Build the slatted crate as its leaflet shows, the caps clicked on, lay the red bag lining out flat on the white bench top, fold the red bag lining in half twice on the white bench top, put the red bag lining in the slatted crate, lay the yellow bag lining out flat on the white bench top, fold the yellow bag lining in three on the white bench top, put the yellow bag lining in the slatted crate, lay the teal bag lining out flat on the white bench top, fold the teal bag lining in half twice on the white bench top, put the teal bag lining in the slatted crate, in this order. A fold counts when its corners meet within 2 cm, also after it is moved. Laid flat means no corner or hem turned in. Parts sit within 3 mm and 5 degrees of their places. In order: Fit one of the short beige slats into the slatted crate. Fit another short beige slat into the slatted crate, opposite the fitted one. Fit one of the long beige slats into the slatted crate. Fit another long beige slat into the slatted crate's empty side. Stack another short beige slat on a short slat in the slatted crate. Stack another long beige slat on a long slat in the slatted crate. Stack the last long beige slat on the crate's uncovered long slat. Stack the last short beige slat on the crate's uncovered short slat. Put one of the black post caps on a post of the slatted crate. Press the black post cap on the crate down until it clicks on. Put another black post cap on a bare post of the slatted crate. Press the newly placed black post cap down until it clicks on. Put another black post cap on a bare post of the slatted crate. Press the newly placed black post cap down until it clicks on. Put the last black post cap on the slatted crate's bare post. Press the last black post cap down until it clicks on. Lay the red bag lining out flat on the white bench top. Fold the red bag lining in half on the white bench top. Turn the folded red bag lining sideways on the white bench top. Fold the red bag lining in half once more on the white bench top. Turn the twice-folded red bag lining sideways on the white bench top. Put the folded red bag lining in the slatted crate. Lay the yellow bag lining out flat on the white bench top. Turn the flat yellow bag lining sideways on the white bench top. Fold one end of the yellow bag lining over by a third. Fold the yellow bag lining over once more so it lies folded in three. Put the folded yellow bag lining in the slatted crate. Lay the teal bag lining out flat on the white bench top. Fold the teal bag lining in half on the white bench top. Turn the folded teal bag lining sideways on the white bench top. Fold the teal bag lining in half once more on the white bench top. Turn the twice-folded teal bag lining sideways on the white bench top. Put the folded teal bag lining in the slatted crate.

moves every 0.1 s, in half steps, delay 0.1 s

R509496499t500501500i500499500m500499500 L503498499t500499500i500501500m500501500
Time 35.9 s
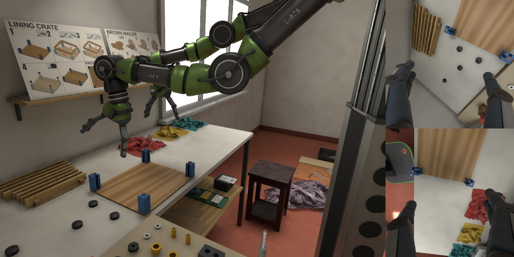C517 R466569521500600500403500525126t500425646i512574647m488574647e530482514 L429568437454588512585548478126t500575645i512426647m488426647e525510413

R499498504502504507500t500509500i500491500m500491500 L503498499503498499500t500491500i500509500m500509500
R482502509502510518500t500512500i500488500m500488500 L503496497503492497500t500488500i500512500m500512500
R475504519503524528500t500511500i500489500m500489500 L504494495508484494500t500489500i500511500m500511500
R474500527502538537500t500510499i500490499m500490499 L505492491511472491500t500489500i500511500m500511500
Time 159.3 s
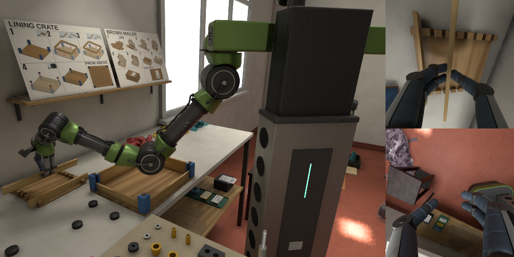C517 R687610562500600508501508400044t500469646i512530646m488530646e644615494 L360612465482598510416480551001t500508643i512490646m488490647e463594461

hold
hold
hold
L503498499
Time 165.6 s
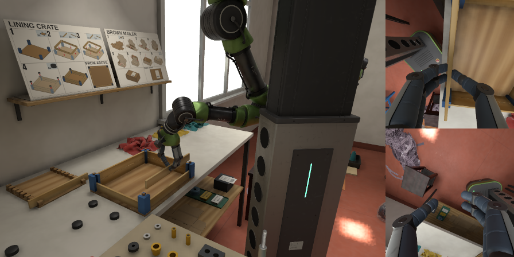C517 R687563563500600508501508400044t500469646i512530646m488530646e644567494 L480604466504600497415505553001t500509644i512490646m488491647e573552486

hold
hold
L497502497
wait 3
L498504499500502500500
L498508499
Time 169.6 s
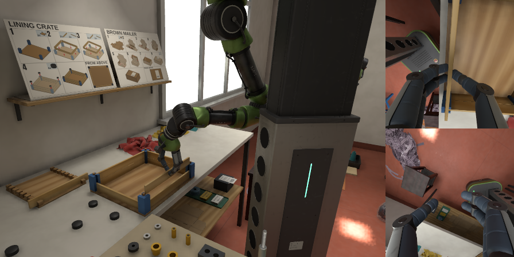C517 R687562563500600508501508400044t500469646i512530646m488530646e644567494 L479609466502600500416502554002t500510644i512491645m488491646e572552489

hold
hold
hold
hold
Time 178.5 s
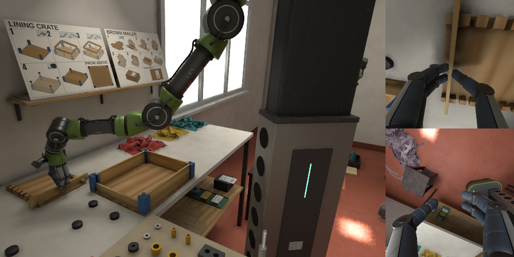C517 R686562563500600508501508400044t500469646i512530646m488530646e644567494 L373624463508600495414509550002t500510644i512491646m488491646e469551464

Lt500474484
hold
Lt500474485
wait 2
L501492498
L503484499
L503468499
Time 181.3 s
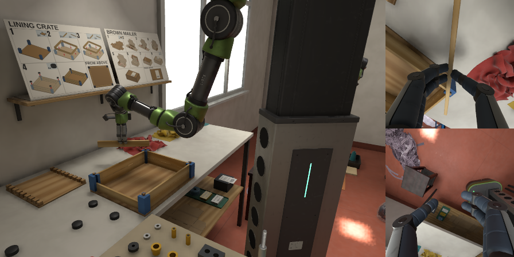C517 R687562563500600508501508400044t500469646i512530646m488530646e644567494 L421602531501600497496503600001t500509644i512491646m488491646e498564479

L588498621502552501500t500475485m500523487
L588498621502552501500
L586498620502554501500
L586498620502554501500
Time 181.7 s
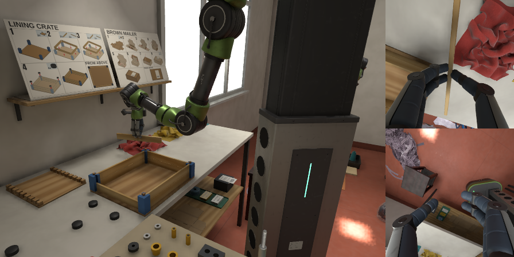C517 R687562563500600508501508400044t500469646i512530646m488530646e644567494 L435602551499600498526503597001t500510644i512491646m488491646e499564485

L586498620502552501500
L586498620502552501500
L586498620501552503500
L586496620501552503500
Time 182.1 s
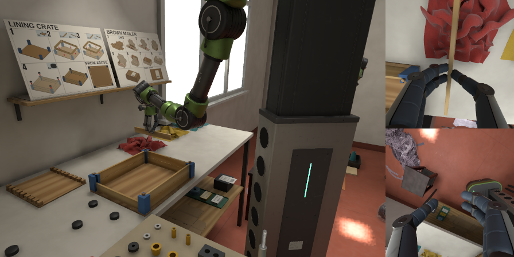C517 R687562563500600508501508400044t500469646i512530646m488530646e644567494 L449602571498600498554503584001t500510644i512491646m488491646e499562493

L587498618501552503500
L583498615499552502500
L580498612499550502500
L570496598499542502500
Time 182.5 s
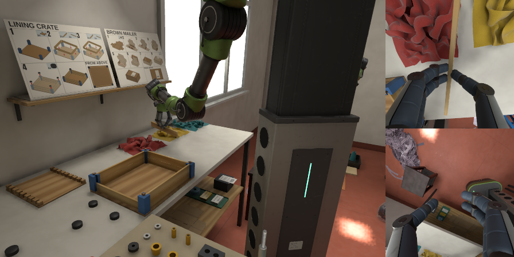C517 R687562563500600508501508400044t500469646i512530646m488530646e644567494 L464602593495600499578505562001t500510644i512491646m488491646e498556509

L559496581502536501500
L544496557502526501500
L530498537502518501500
L516498520500510500500
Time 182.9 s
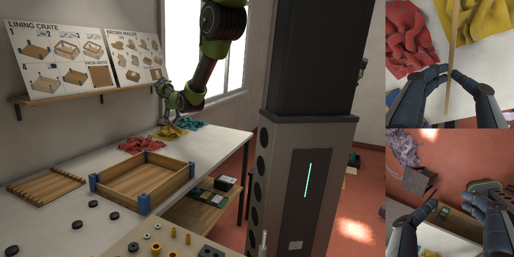C517 R687563563500600508501508400044t500469646i512530646m488530646e644567494 L473602604494600500588505548001t500510644i512491646m488491646e499550518

Lt500475486i500523488
hold
hold
hold
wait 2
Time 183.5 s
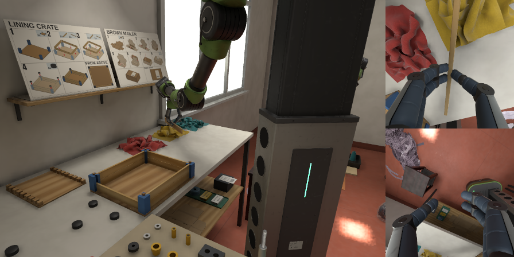C517 R687563563500600508501508400044t500469646i512530646m488530646e644567494 L473602606494600500589505546001t500510644i512491646m488491646e498549520

L499498497
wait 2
L499500497 B500500502
B498500508
B496500518
B494500528
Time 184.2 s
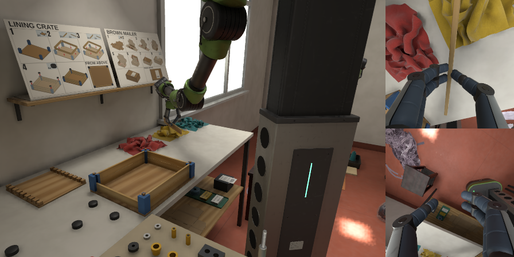C517 R685563564500600508503508400044t500469646i512530646m488530646e644567494 L471602604494600499588505548001t500510644i512491646m488491646e498549519

B493499537
B491499546
B489499554
B488499561
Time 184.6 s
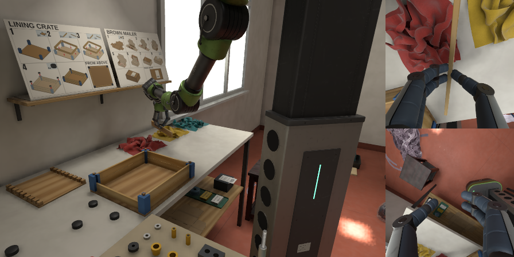C517 R672563572499600508515508401044t500469646i512530646m488530646e640567498 L455602586495600499582505558001t500510644i512491646m488491646e492550507

B487498567
B486498572
B485498576
B484498580
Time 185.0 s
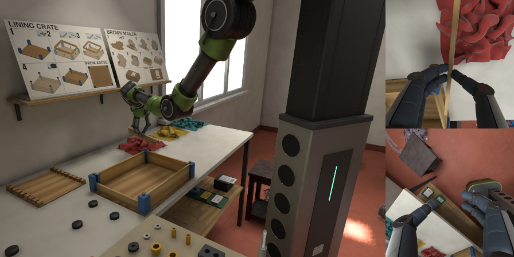C517 R648563583497600508534508406044t500469646i512530646m488530646e632567503 L432602552495600498568505573001t500510644i512491646m488491646e485549483

B483498582
B483498583
Lt500476487i500523487 B484497582
B484497581
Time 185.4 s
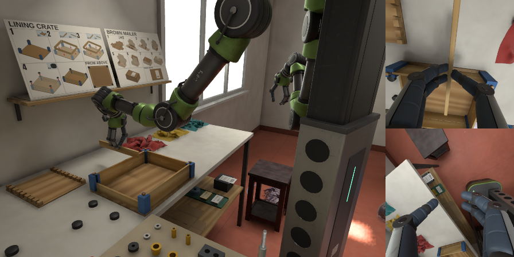C517 R613562589495600507558508419044t500469646i512530646m488530646e618567508 L414602501496600497546505589001t500510644i512491646m488491646e484549445

B485498578
B486498574
B487498569
B487499564
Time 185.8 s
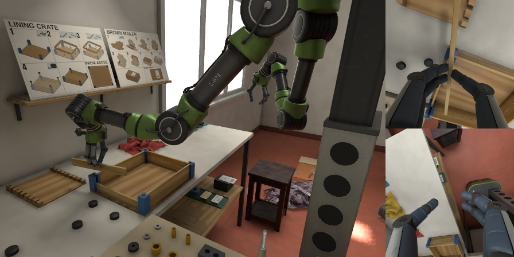C517 R585562587494600506575508434044t500469646i512530646m488530646e607567509 L410602457497600496525505597001t500510644i512491646m488491646e491549418

B488499557
B490499549
B492499541
B494499532
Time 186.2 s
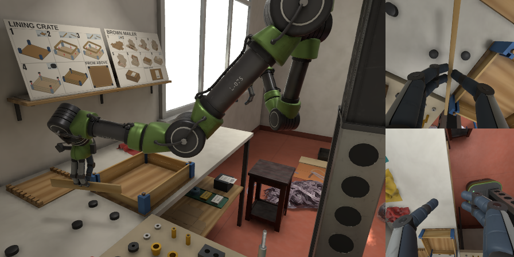C517 R568562582493600505583508445044t500469646i512530646m488530646e602567509 L412602429497600495511505599001t500510644i512491646m488491646e497549404

B496499523
B498500513
hold
hold
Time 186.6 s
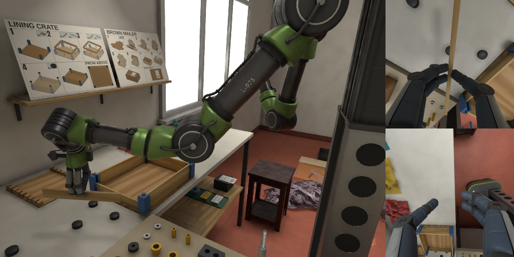C517 R560563580493600504586508450044t500469646i512530646m488530646e598567508 L414602418498600495505505600001t500510644i512491646m488491646e501549396

hold
hold
L509498511500506500500
L516498527500512500500
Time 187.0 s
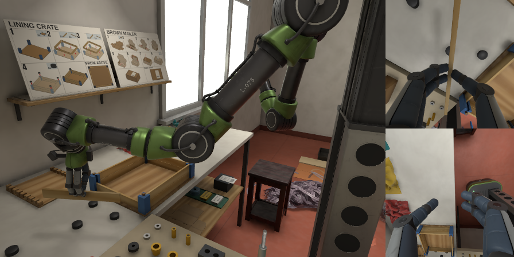C517 R560563580493600504586508450044t500469646i512530646m488530646e598567508 L414602418498600495505505600001t500510644i512491646m488491646e501549396

L532498555498524499500
L546500581498536499500
L559500607496546499500
L565500619496552501500
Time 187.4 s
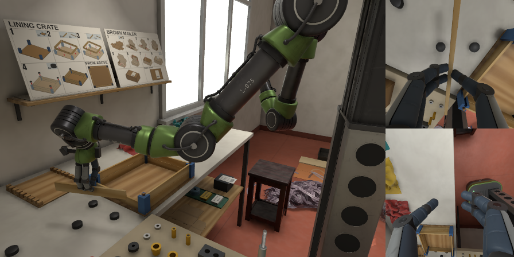C517 R560562580493600504586508450044t500469646i512530646m488530646e598567508 L419602428497600495520506598001t500510644i512491646m488491646e503550399

L566502617496552499500
L559504605496546499500
L545508579498534499500
L531508553498524499500
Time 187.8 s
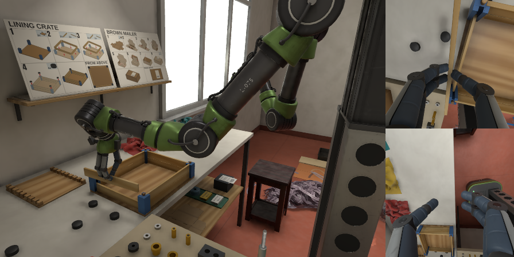C517 R560563580493600504586508450044t500469646i512530646m488530646e598567508 L430603448495600493548509587001t500510644i512491646m488491646e506551409

L516506527
L509502511
hold
hold
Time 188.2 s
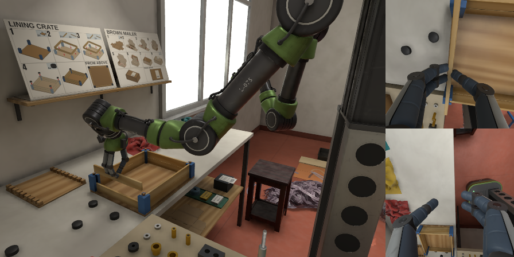C517 R560563580493600504586508450044t500469646i512530646m488530646e598567508 L432604451495600492553509584001t500510644i512491646m488491646e507551410

hold
L501500498
L501502498m500524486
L499506497497500501500
L499506496495500503500
L501506498
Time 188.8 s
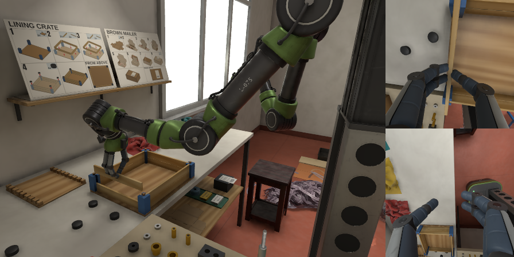C517 R560563580493600504586508450044t500469646i512530646m488530646e598567508 L432605451495600492553509584001t500510644i512491646m488491646e507551410

L501504498
L503502499497500501500
hold
hold
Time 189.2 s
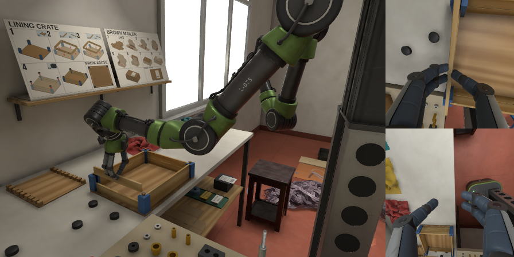C517 R560563580493600504586508450044t500469646i512530646m488530646e598567508 L432606451494599490553512584001t500510644i512491646m488492646e507551411

hold
L501500498
L503504499499502502500
L503508499
L503512499
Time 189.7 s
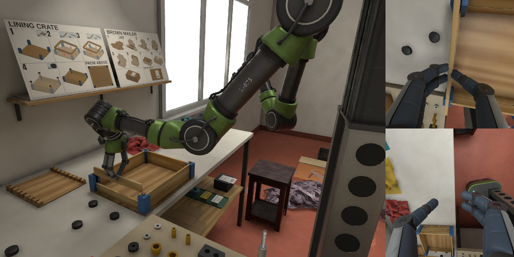C517 R560563580493600504586508450044t500469646i512530646m488530646e598567508 L432606451493599489553513584001t500510644i512491646m488492646e507551411

L503516499
L503518499
L503516499
L501512498
